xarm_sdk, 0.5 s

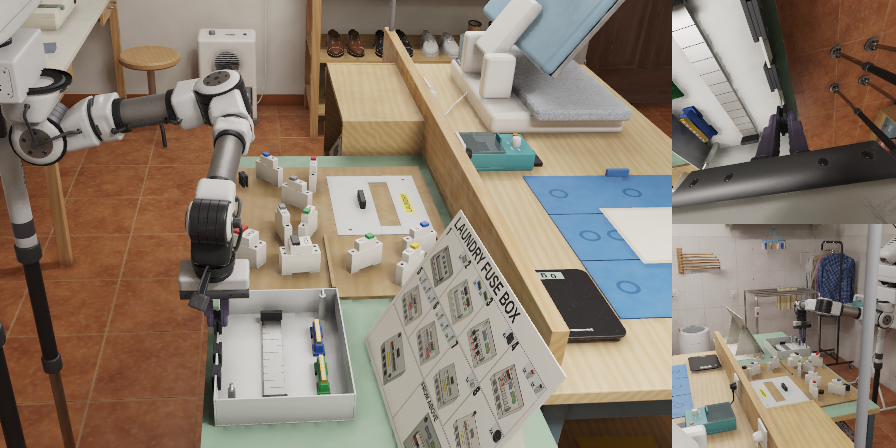R 577 -355 80, 0 21 -98, -100 1 0, 12. Base. Camera 641 -1419 881, 11 86 -50, 99 -10 4
arm.set_servo_cartesian([576.7, -354.8, 79.7, -180.0, 12.1, -90.5])
arm.set_gripper_position(94)
base.move(0.0, 0.0, 0.0)

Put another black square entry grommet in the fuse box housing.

arm.set_servo_cartesian([577.1, -350.8, 73.0, -180.1, 0.9, -90.5])
arm.set_gripper_position(1)
base.move(0.0, -0.1, 0.0)
